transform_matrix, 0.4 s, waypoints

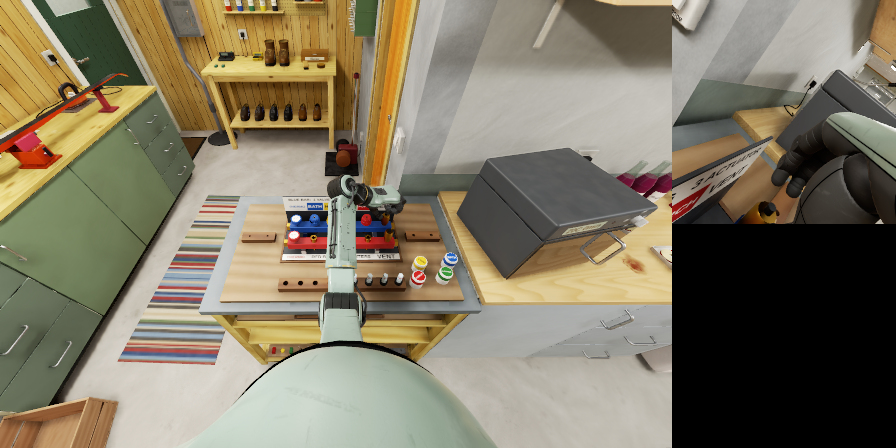R 751 -101 1029, 13 -28 -95, 43 -85 31, 38, tips 19 27 148, 31 84 150, 8 84 150, -13 50 74. Base. Head 7 49. Camera 108 10 1680, 65 8 -75, 12 -99 0
matrix: 0.895 0.426 0.133 0.751 0.446 -0.851 -0.277 -0.101 -0.005 0.308 -0.952 1.029; gripper: 0.038; thumb: 0.019 0.027 0.148; index: 0.031 0.084 0.150; middle: 0.008 0.084 0.150; ring: -0.013 0.050 0.074
base: 0.000 0.000 0.000
head: 0.122 0.855

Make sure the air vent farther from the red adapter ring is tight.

matrix: 0.642 0.745 0.180 0.731 0.766 -0.613 -0.193 -0.104 -0.033 0.262 -0.965 1.046; gripper: 0.036; thumb: 0.019 0.029 0.148; middle: 0.008 0.083 0.150; ring: -0.013 0.048 0.079
head: 0.121 0.855
